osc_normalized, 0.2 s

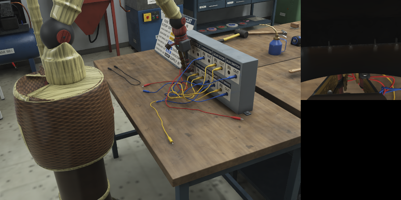R 684 164 81, 19 -1 -98, -1 -100 0, 11. Base. Camera -38 -1174 716, 30 83 -47, 92 -38 -7

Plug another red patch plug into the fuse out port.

[0.042, -0.002, 0.004, 0.008, -0.019, 0.000, 1.00, 0.000, 0.000, 0.000]
